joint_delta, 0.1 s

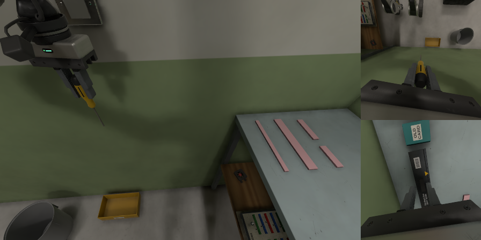R joints 76 99 -90 66 -82 78 -42, 247 -691 926, 0 0 -100, -15 99 0, 28. L joints 100 51 -80 105 -79 105 -132, 421 220 1092, 0 0 -100, 14 99 0, 23. Torso joints 432. Base. Camera 120 -2 1305, 69 -2 -72, -3 -100 0

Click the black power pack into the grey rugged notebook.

R487479481457518474509500 L501499501499501501500477 B500500500
